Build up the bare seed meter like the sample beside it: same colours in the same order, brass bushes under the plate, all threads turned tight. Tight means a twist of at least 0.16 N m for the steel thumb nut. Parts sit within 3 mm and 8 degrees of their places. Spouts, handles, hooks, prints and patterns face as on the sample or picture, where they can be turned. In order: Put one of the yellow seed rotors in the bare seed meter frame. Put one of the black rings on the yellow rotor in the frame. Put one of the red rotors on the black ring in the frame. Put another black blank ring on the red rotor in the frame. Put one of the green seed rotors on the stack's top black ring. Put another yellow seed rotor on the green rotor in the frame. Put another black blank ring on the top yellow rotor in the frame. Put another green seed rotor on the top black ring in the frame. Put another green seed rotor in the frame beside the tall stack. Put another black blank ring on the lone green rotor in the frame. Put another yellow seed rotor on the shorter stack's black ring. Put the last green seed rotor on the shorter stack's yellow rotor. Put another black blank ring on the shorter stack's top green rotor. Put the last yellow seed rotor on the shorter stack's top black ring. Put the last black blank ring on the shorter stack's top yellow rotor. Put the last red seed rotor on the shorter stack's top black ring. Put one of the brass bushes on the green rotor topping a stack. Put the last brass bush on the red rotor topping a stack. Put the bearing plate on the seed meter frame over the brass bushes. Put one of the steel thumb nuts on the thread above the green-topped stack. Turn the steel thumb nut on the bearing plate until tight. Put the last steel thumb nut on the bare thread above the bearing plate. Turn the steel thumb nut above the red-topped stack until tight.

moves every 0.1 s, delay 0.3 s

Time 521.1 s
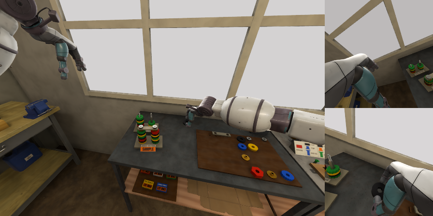C532 R541629418471596503512500599030t524524636i524592637m509556579e628555304 L400532387500600500507500400119t522514652i530370654m506370654e348552293

R447490523501493500500e454499526
R446490524501492501500e452500524
R447493523501492500500e451502522
R450495522501493500500e451503520
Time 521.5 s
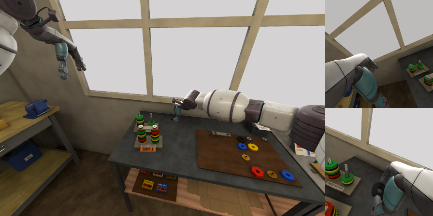C532 R519626427471596500502501600030t524524636i524592637m509556579e612555316 L400532387500600500507500400119t522514652i530370654m506370654e348552293

R456495520501495500500e454503516
R468497514501496500500e465503511
R480498508e478502506
R492499504501499501500e490501503
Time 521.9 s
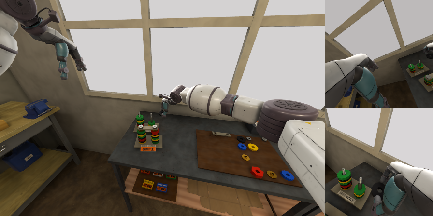C532 R498622437471596497491501600030t524524636i524592637m509556579e592555325 L400532387500600500507500400119t522514652i530370654m506370654e348552293

R498499502e497501502
R500500501
R499501500500500500500
hold
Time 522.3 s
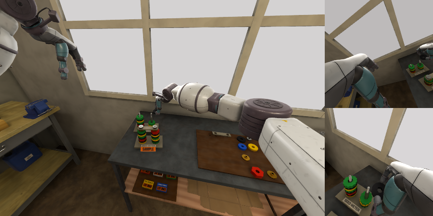C532 R488622441471596496487500599030t524524636i524592637m509556579e581556329 L400532387500600500507500400119t522514652i530370654m506370654e348552293

R500499500
hold
hold
hold
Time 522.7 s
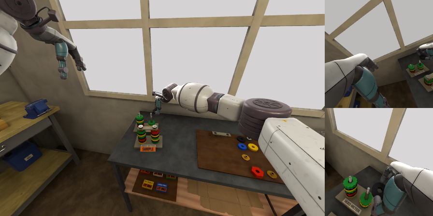C532 R488621441471596496486500599030t524524636i524592637m509556579e581556328 L400532387500600500507500400119t522514652i530370654m506370654e348552293

R490500499499500500500
R479501497t500511496i501491498
R473502496498500500500
R477505497
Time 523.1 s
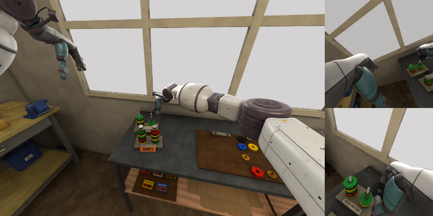C532 R488621441471596496487500599030t524524636i524592637m509556579e581556329 L400532387500600500507500400119t522514652i530370654m506370654e348552293

R485511498t500510497
R495518499
R501523500e496509500
R501523500
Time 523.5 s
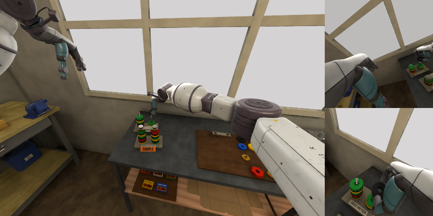C532 R479622440471595494486502599030t524524635i524593637m509556579e574557330 L400532387500600500507500400119t522514652i530370654m506370654e348552293

R500521500
R499520500
R500522500
R501525500
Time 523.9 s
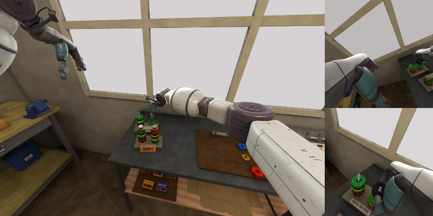C532 R478630440471595494487502599030t524524635i524593637m509556579e572560330 L400532387500600500507500400119t522514652i530370654m506370654e348552293

R501526500
R500523500e494509499
R500513500e496503500
Re498500500
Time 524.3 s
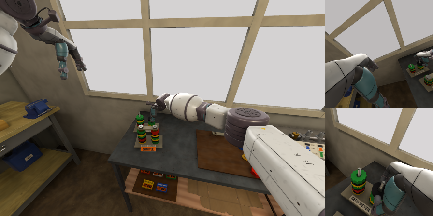C532 R478639440471595494487502599030t524524635i524593637m509556579e570566329 L400532387500600500507500400119t522514652i530370654m506370654e348552293

hold
hold
hold
Rt500505499i501495499
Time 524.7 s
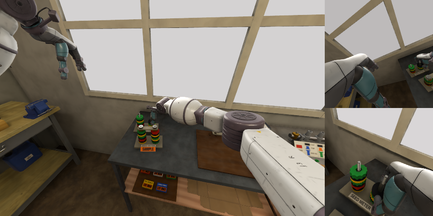C532 R478645440471595494487502599030t524524635i524593637m509556579e569569329 L400532387500600500507500400119t522514652i530370654m506370654e348552293

Rt500501500i500500501
Rt500499501i500501501
Rt499499502i499501502
Rt497498503i499502503
Rt498498504i499502504
Rt499495509i499502508m500500501
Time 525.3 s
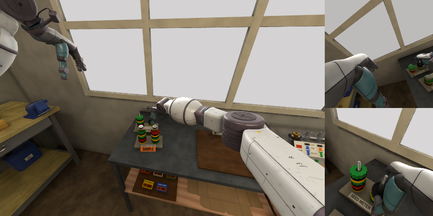C532 R478645440471595495487502599030t524524636i524593638m509556579e569569329 L400532387500600500507500400119t522514652i530370654m506370654e348552293

Rt498495508i498503508m500499506
Rt498496506i498505507m500500507
Rt498498501i499502501m500500507
Rt500499500m500500507
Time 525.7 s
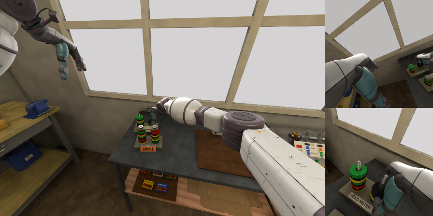C532 R478646440471595494487502599035t522521641i523597643m509556579e569569329 L400532387500600500507500400119t522514652i530370654m506370654e348552293

Rt501499499m500499506
Ri500500499m500499505
Rt501500500m500499503
hold
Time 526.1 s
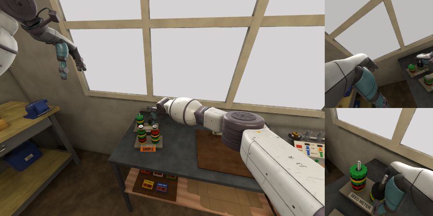C532 R478646440471595494487502599040t520517646i522600648m509556587e569569329 L400532387500600500507500400119t522514652i530370654m506370654e348552293

hold
R501495500
R502487500
R512481502
R527482503
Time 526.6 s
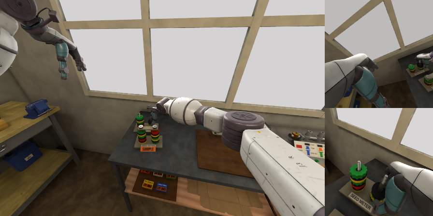C532 R478646440471595494487502599040t522517646i522600647m509554592e569569329 L400532387500600500507500400119t522514652i530370654m506370654e348552293

R545487501500501500500t501503494i501497494e536491495
R554492494500503500500t501505497i500497500e548491491
R558496487500505500500t501512498i502488498m500500498e555491486
R558500481499506500500t501501497i501499496m500500501e556494482
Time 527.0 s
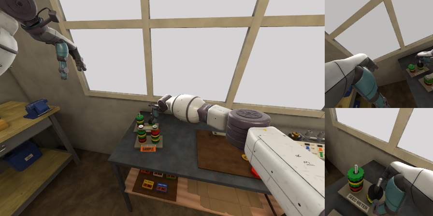C532 R483640441471596495487502599040t522517646i522600647m509554592e574566329 L400532387500600500507500400119t522514652i530370654m506370654e348552293

R557499480499507500500t500505499i501494498m500500499e554494479
R557499479499507500500t501512497i501489497m500500497e552495477
R557500479500506500500t500497499i499503500m500500501e550495475
R557500479500506500500t500502499i500498498m500500499e547495473
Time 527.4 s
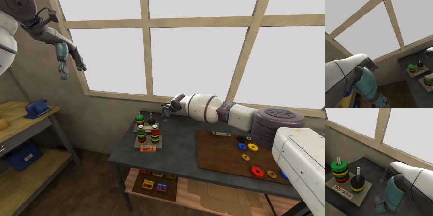C532 R505637436471596497493501600027t523525643i523591644m509554592e594562323 L400532387500600500507500400119t522514652i530370654m506370654e348552293

R557501479499506500500t500490498i499511499m500500503e544496472
R557501479499506500500i499505498e542496471
R557502479499506500500e540497470
R557500479500506500500e538497468
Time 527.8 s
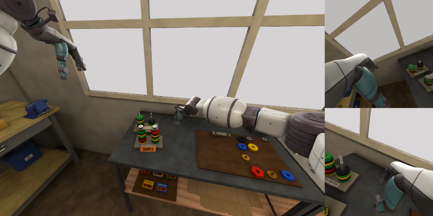C532 R528637428471596500502501600025t523527640i524590642m509554592e615560313 L400532387500600500507500400119t522514652i530370654m506370654e348552293

R557500480500506500500t500499500i500501500e536497467
R557504479499506500500e533498467
R557506479499506500500e531499467
R557506480500506500500e529498466
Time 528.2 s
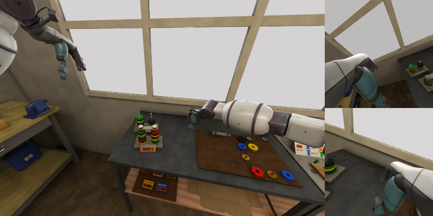C532 R551637419471596503511501599033t523521638i523595640m509554593e632559301 L400532387500600500507500400119t522514652i530370654m506370654e348552293

R556507479500506500500e527499466
R556509479500507500500e525500466
R556509479500507500500e523500467
R557509480500506500500e521499467
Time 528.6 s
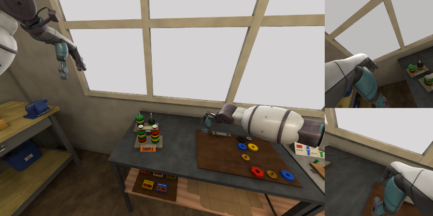C532 R574639411471596505520501598034t523521638i523596640m509554593e645558287 L400532387500600500507500400119t522514652i530370654m506370654e348552293

R557509480500506500500e519499468
R556510480500506500500e517499468
R556511479500506499500e515499470
R556509479500507499500e514498470
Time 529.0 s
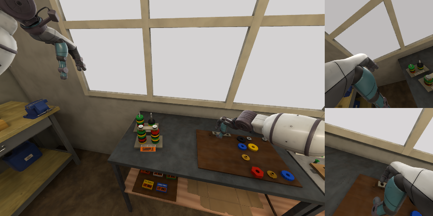C532 R597642403472596508529500596034t523521638i523596640m509554593e654558273 L400532387500600500507500400119t522514652i530370654m506370654e348552293

R557509479500507500500e513498471
R556509479500506500500
R555509480500506500500
R551508482500506500500
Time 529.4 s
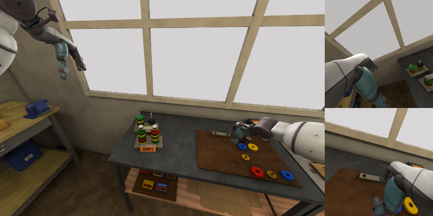C532 R620646395473596511537500593034t523521638i523596640m509554593e661558260 L400532387500600500507500400119t522514652i530370654m506370654e348552293

R541507485500505500500
R528504490500503500500
R514503495500502500500
R507501498
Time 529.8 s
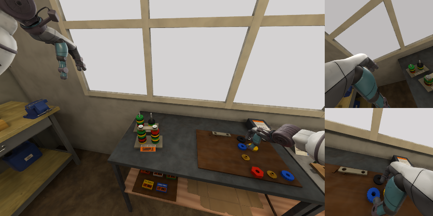C532 R639649387474596513544500590034t523521638i523596640m509554593e665557249 L400532387500600500507500400119t522514652i530370654m506370654e348552293

hold
R501500500
hold
hold
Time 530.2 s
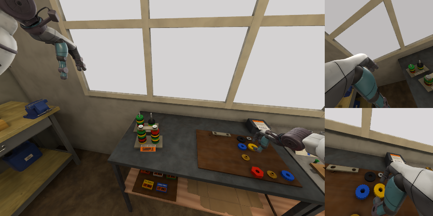C532 R650651383474596514548500588034t523521638i523596640m509554593e666558246 L400532387500600500507500400119t522514652i530370654m506370654e348552293

hold
R504506505e498499507
R508512509
R509516511
R507516509
R504515505
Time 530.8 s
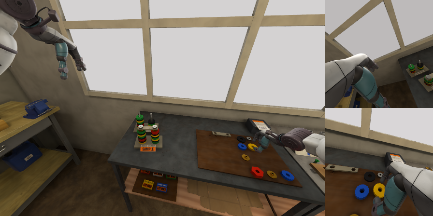C532 R651652384474596514548500588034t523521638i523596640m509554593e666558247 L400532387500600500507500400119t522514652i530370654m506370654e348552293

R502513502
R501509500
hold
hold
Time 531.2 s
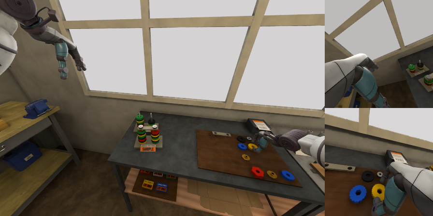C532 R653658387474596514548500588034t523521638i523596640m509554593e664560251 L400532387500600500507500400119t522514652i530370654m506370654e348552293

Rt501502497i501498497
R500500500t501505495i501495495
hold
Ri500500499
Rt499501502i500497500m500500499
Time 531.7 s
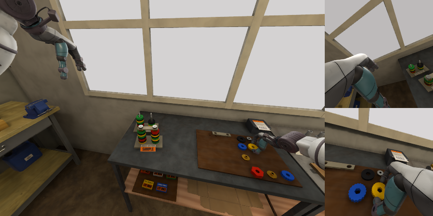C532 R654660388474596514548500588033t524521638i524595639m509554593e663561252 L400532387500600500507500400119t522514652i530370654m506370654e348552293

Rt499501502i500496500m500500497
Rt500503501i501494499m500499496
R500500500t501505499i501495498m500499496
Ri501495498m500500496
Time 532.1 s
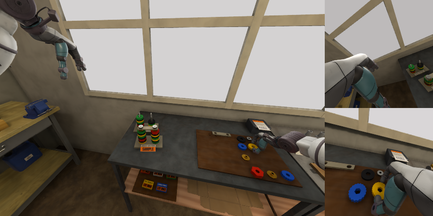C532 R654660388474596514548500588029t524525634i524593636m509554593e663561252 L400532387500600500507500400119t522514652i530370654m506370654e348552293

Rt501506498i501494498m500500496
Rt500507498
R500499500i501493498m500500497
hold
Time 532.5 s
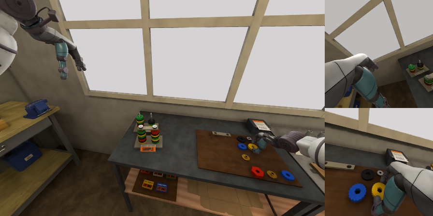C532 R654660388474596514548500588028t524524636i525592636m509554588e663561252 L400532387500600500507500400119t522514652i530370654m506370654e348552293

Rt500509498i501492498m500501497
hold
Rt500510497i501491497m500501497
R499497500
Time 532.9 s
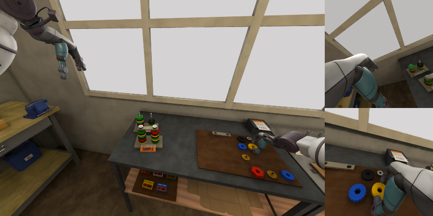C532 R654660387474596514548500588029t524524636i525592636m509554584e664561252 L400532387500600500507500400119t522514652i530370654m506370654e348552293

R499490501t501511497i502489497m500501498
R492483503
R481477506
R466477510500499500500m500500498e498493507
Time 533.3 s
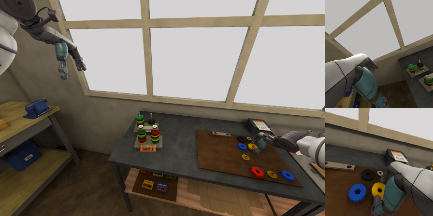C532 R654659387474596514548500588029t524524636i524592636m509555581e664560252 L400532387500600500507500400119t522514652i530370654m506370654e348552293

R454480514500498499500e496494513
R446485516499497499500e493497520
R444489517499497500500e491501522
R445487518500497501500e490500523
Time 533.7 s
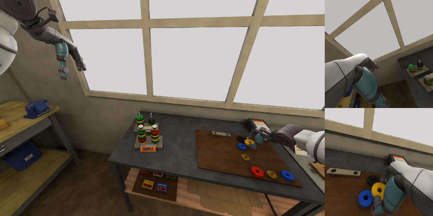C532 R647652390474595514548500588029t524524636i525592636m509556580e664558252 L400532387500600500507500400119t522514652i530370654m506370654e348552293

R445489516500497500500e488501526
R444491515500497500500e487502527
R443488517500497500500e486501528
R445488518500497500500e484501529
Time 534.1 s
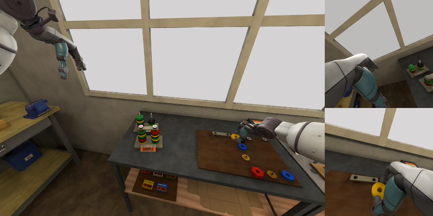C532 R625646397474596513544500590029t525524636i525592636m509556578e661558260 L400532387500600500507500400119t522514652i530370654m506370654e348552293

R444489517500497500500e482501530
R444488517500497500500e481500530
R444489516500497500500e479500531
R445490517500497500500e478501531
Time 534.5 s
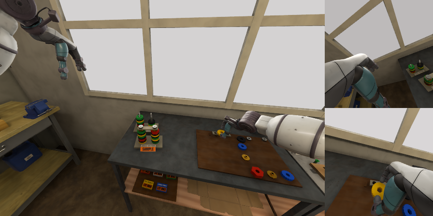C532 R600641404474596511540500592029t525524636i525592636m509556578e655558272 L400532387500600500507500400119t522514652i530370654m506370654e348552293

R445488518500497500500e476499532
R444489517500497500500e474499532
R444488517501497500500e472499531
R444487517501497500500e470498531
